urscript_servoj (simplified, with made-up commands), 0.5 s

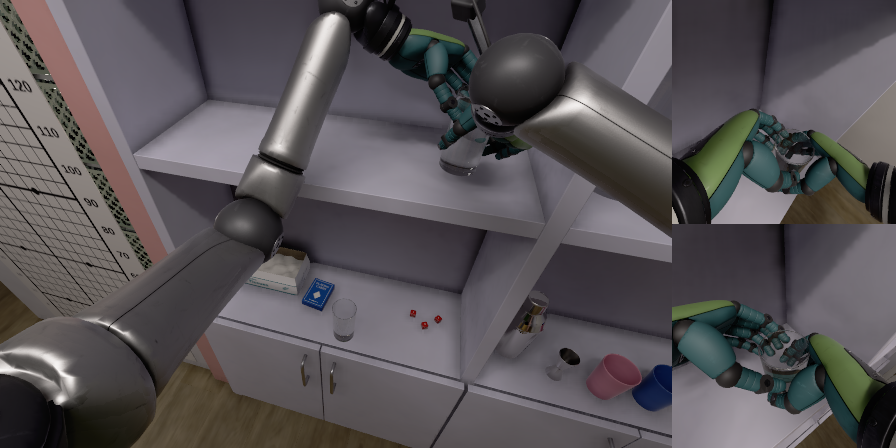R joints 89 8 -71 90 39 -93 120, 625 102 606, 36 50 -79, 82 -58 0, 49, tips 16 14 125, 20 77 125, 4 79 126, -12 75 121, -27 87 110. L joints 67 16 -11 78 70 -96 33, 630 103 654, -26 -71 -65, -94 33 2, 53, tips 13 -9 124, 21 -78 126, 4 -76 125, -12 -70 121, -28 -74 109. Camera 123 41 858, 65 36 -67, 49 -87 0
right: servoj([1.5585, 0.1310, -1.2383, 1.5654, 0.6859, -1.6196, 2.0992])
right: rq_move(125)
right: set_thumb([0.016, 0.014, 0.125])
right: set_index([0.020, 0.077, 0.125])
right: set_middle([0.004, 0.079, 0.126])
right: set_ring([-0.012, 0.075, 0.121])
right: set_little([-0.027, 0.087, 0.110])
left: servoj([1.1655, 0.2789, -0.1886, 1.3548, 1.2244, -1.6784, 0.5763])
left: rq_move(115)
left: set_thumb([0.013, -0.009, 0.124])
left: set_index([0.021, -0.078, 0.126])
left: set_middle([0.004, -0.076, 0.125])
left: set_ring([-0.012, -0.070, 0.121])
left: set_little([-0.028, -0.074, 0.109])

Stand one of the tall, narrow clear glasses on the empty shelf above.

right: servoj([1.4979, 0.1059, -1.2744, 1.5111, 0.6164, -1.5701, 2.1307])
right: rq_move(164)
right: set_thumb([0.016, 0.052, 0.114])
right: set_index([0.020, 0.056, 0.120])
right: set_middle([0.004, 0.066, 0.122])
right: set_ring([-0.011, 0.069, 0.121])
right: set_little([-0.027, 0.088, 0.110])
left: servoj([1.1162, 0.2809, -0.1885, 1.2995, 1.2289, -1.6367, 0.4706])
left: rq_move(155)
left: set_thumb([0.014, -0.048, 0.115])
left: set_index([0.021, -0.055, 0.120])
left: set_middle([0.004, -0.067, 0.122])
left: set_ring([-0.012, -0.069, 0.121])
left: set_little([-0.027, -0.074, 0.109])
